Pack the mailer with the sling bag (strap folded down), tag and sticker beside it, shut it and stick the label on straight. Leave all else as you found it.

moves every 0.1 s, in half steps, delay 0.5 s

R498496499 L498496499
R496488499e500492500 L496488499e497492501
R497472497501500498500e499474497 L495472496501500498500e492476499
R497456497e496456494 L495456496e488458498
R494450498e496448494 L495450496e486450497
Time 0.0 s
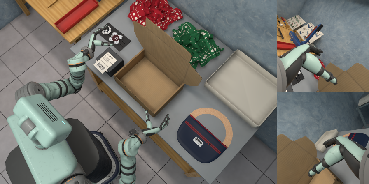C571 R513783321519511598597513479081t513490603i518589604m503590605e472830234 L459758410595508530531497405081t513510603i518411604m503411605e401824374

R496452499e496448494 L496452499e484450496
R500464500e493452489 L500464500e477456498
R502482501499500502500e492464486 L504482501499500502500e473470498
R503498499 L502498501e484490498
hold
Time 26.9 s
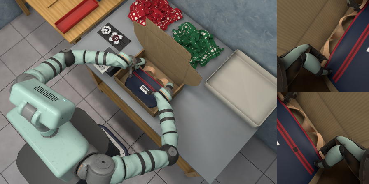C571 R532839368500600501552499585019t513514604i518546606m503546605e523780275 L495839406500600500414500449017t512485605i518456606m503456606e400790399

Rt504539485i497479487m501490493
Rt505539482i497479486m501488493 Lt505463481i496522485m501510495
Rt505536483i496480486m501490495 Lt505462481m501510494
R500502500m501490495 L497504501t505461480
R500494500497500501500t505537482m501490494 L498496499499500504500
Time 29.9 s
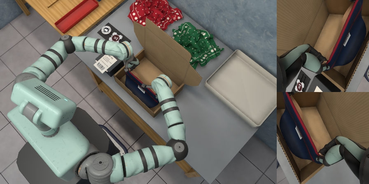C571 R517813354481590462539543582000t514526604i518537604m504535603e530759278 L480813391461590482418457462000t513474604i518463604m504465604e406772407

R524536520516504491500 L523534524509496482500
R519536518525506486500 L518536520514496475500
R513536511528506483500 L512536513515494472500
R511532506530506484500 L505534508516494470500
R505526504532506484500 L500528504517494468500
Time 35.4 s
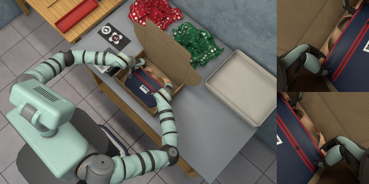C571 R531839368500600501551499586032t512516604i517560605m503561605e524779275 L494838405501600500413501451032t511484605i518440606m503439605e400791399

Ri500495500m500495500 Li500506500m500506500
Ri500494500m500495500 Li500505500m500506500
Ri500494500m500495500 Li500506499m500506500
Ri500494500m500495500 Li500506498m500506499
Ri500493499m500495500 Lm500506500
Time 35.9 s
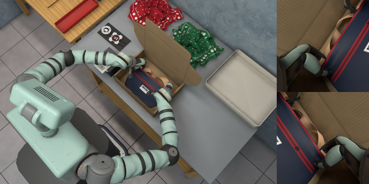C571 R531839368500600501551499586026t512514604i517552605m503553605e524779275 L495839405501600500413501451024t511486605i518451606m503448606e400791399

Ri500494498m500495500 Lt501495500i500501500m500502500
Rm500495500 Lt503480496i499508496m501504497
Rt501504500i500499500 Lt504466489i497517491m501508494
Rt502519497i499493497m501496498 Lt506457481i496523485m501512492
Rt504533490i498484491m501492495 Lm501511494
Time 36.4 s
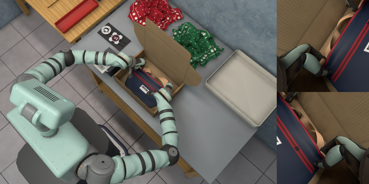C571 R531839368500600501551499586018t512514604i517544606m503546605e524779275 L495839405501600500413501451015t511486605i518459605m503457606e400791399

Rt506543481i497477485m501489492 Lt505464482
Ri497479486m501489493 Lt506463482i496521486m501510495
Rm500491494 Lt506462481m501510494
Rt505536482m501490495
R501498498497500501500t505537481m501489494 L498498499499500504500t506461480m501510494
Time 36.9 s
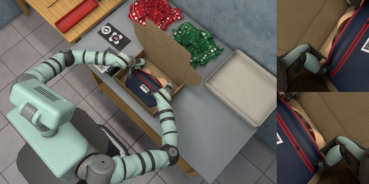C571 R531839368500600501551499586010t512516604i517538604m503539605e524779275 L494839405501600500413501451000t512476603i518465603m504463602e400791399

R501486498492500503500t505538481 L498486499497500507500
R499468497485500507500 L498466499492500514500i496522485
R492446493476500512500t506539480 L492444493487500523500
R485434488473500515500 L486436486485500528500
R479434481472500517500 L482436480484500530500
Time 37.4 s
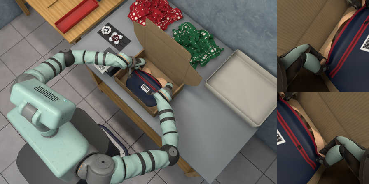C571 R531839368500600501551499586000t512524603i517535603m504536603e524780275 L495839405501600500413501451000t512476604i517464603m504465603e400791399

R474438477472498517500 L478438474483500528500
R470442472475498514500 L473440470487500523500
R463446467481500510500 L464446465491500518500
R457452460489500507500 L457452460493500512500
R457460460494500504500 L459462461495500507500m501511493
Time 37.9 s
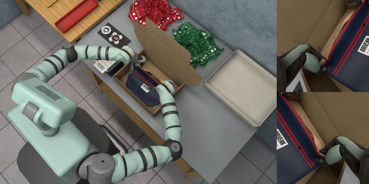C571 R530829367491598484550518585000t512525604i517536603m504535604e526771279 L493829404484598491415482451000t512475604i517464603m504464604e405784402

R466472466 L465472468
R480492480495500502500 L478492479499500504500
R494514493494500504500 L494514493495500507500
R504530506492500505500 L504530506495500509500
R510538512492500505500 L511538511495500509500
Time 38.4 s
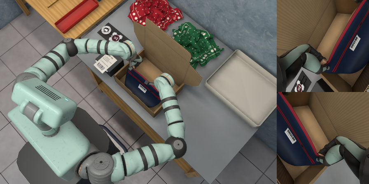C571 R520814358481592467547538580000t512525604i517536603m504535604e529760280 L484814395466592481420461454000t512475604i517464603m504464604e407775405

R515538516492500503500 L515538516495500507500
R519534518495500502500 L518534520498500506500
R520532520497500503500 L522532521499500504500
R522532521497500501500 L522532521499500502500
R524532522 L521532523
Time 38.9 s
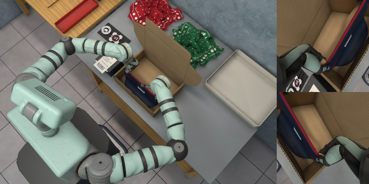C571 R516815354478590462546544578000t512525604i517536603m504535604e529759279 L480815391462590478422456456000t512475604i517464603m504465604e406774406

R524532522 L521532523
R522532521506500496500 L522532521504500495500
R520532520511500493500 L520530520506500489500
R519528518517500489500 L518528520511500483500
R518522515523500485500 L515524516516500476500
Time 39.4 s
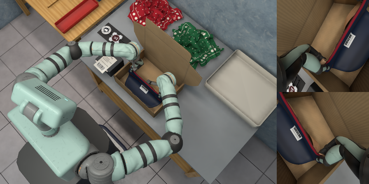C571 R522826359474587457544550575000t512526604i517536603m504535604e525765286 L486826396457587475425450457000t512475604i517464603m504465604e412778401

R513516511523500485500 L510516512514500475500
R506508507519500488500 L505506508510500480500
R503502503514500492500 L502502505507500488500
hold
hold
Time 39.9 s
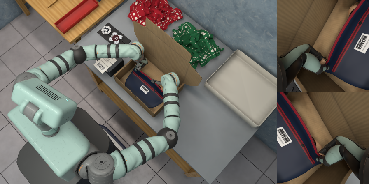C571 R529835366478590463546543578000t512526604i517536603m504535604e522771291 L492835403462590479422457455000t512475604i517464603m504465604e416780397

hold
hold
R496498494 L493498495
R492500493t505537481m501490493 L492500493t505462481i496522485m501510493
Rt504530487i498487492m500497496 Lt504470487i498513492m500503496
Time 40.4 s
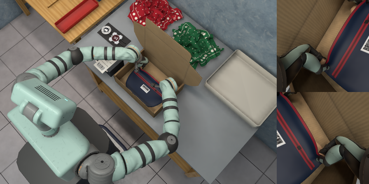C571 R531838368486596477549527583000t512526604i517536603m504535604e522774286 L495838405476596486417472452000t512475604i518463604m504465604e411784398

R497498497t501511497i500507501m500511501 Lt501488497i500494501m500489500
Rt500498500i500514501m499517501 Lt500502500i500483501m500483501
Rt500495501i500520502m499514501 Lt500505501i500481501m499481501
Rt500491501i500519500m499515500 Lt500509501i500481500m499485501
Rt500494501i500517500m499512501 Lt500506501i500484500
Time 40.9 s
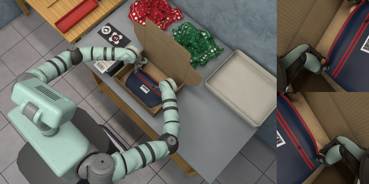C571 R531839368486596477549527583000t512526604i517536603m504536604e523774286 L494839405476596486417472452000t512475604i518463604m504464604e411784398

Rt500498500i500514500m499510501 L498502499t500502500i500487500m499494501
R500500500i500511501 L498502499501500498500i500490501
R500494500503498497500 L500496500502502494500
R500484500511496493500 L500486500505504491500i500493502
R498464499519494490500i501503501m500501501 L498468499508506484500i500496502m500499501
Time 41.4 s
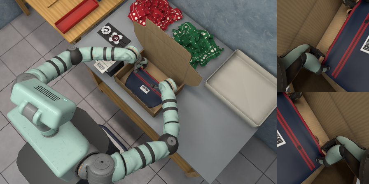C571 R530838367486596477549527583018t512523604i517553604m504554604e523774285 L494838404476596486417472452020t512477604i517446604m504445604e411784398

R494446498527492487500i500495501m501497500 L495452496512506475500i500502501m501502500
R490440492532490484500i500492501m501495500 L491442495515506472500i500507500
R490440486532490484500 L486440497515506472500i500507500
R493440480534492485500 L480438503516500470500i500505500m500502500
R495440474534494485500i500498500 L471434508516494470500i500503500m500501500
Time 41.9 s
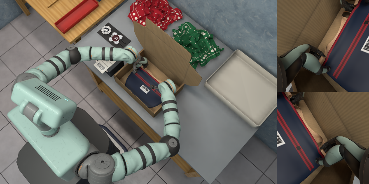C571 R531836368490598482548521585029t512522604i517565605m503562605e524774283 L494836405481598490414479454028t512478604i517436605m503441605e409785399

R493440467533494487500 L463432514513492471500
R490440464533492487500 L455434517513488473500t500503500i500497500m500497500
R492442459533492487500e498498426 L447442533513484477500t500509500i500491500m500491500e437494513
R496444454535494488500e493498422 L441456553509480482500t500514500i500486500m500486500e437488513
R500448444535492488500 L442480568503480493500t500515500i500486500m500485500
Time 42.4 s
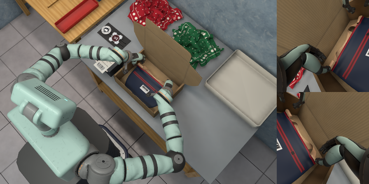C571 R530820365505599512541487590023t512522604i517557606m504557605e528772268 L492820405509599505411510455024t512478604i517442605m504443605e395786405

R504456433533492487500 L445504577499480504500m500490500
R509464420535490488500 L446520580495482507500
R512472413532490489500 L445528577495486507500
R508482428524492492500 L444532573498488506500
R506488451515494495500 L443538570499490504500
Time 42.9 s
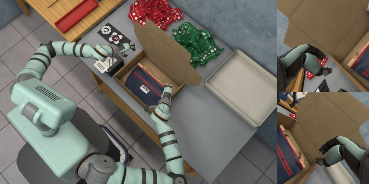C571 R529804355516589543532454583022t512522604i517557606m504557605e528772246 L479806416528594518423533446042t512488605i517433606m504433605e377785408

R505494476508498497500 L444540569499490504500
L448536564499492504500e472488500
L461526547499494504500e480488501
L474516529499496502500
L487506512
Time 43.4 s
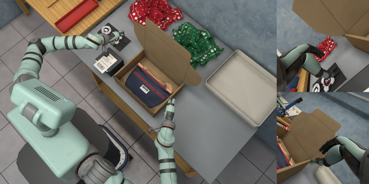C571 R531795336519572566520431570022t512522604i517557606m504557605e518773219 L463813437520596518430527434057t512496604i517426606m504426605e364781410

hold
hold
hold
L499504502497500503500
L502514505493500506500
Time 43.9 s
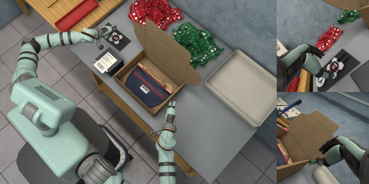C571 R532795335519571568519429568022t512522604i517557606m504557605e515775215 L453822451517597517433524430057t512496604i517426605m504426605e357779409

L507530511489498511500
L507540515484498515500
L507538515484500515500
L507534511489500511500
L502528505493500506500
R497496497 L499522502497500503500
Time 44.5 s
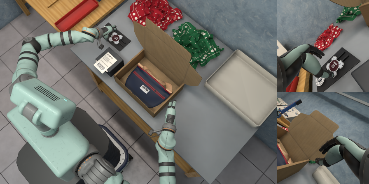C571 R532795334519571568519429568022t512522604i517557606m504557605e515775215 L453824451514598515433521429057t512496604i517426605m504426605e359779410

L498518499
L498514499t500497500i500502500m500503500
L501508503499500502500t501496500i500501500m500501500
L503504503497500503500t501492500i500504500m500503500
L503504503494500504500t501488499i500507500m500505500
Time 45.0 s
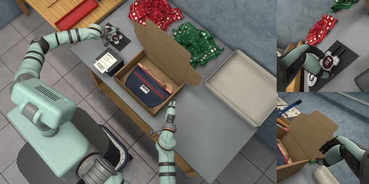C571 R532795335519571568519429568022t512522604i517557606m504557605e515775215 L454835455503600503432504427057t512496604i517426605m504426605e368780410

L503502503493500506500t500491500i500506500
L500500504493500508500t500492500i500507500m500505500
L501500503490500509500t500494500i500507500m500505500
L503500503490500509500t500493499i500509500m500506500
L503500503490500509500t500493498i500508499
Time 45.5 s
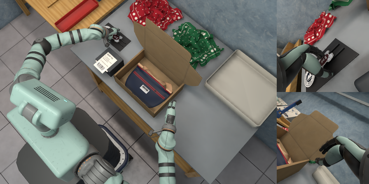C571 R531795334519571568519429568022t512522604i517557606m504557605e515775215 L455837455502600502431503427053t513492604i517428605m503427605e370781410

L501502503t500490498i500511499m500507499
L499502502496500505500m500507499
L499502502t500492499i501510499m500507499
L499502502499500504500t500498500i501507499m500504499
L498502499497500503500t500503501i500503500m500501500
